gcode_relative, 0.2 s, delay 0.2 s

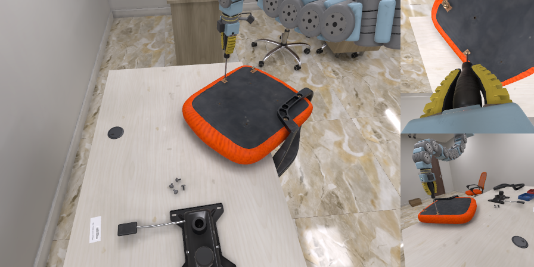R 791 94 245, 0 0 -100, -99 11 0, 17. Base. Camera -20 592 854, 57 -25 -78, -43 -90 -2

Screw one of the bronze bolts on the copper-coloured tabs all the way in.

G91 G1 X0.1 Y-0.4 Z-0.1 A0.2 B0.1 C-15.7 S4.3
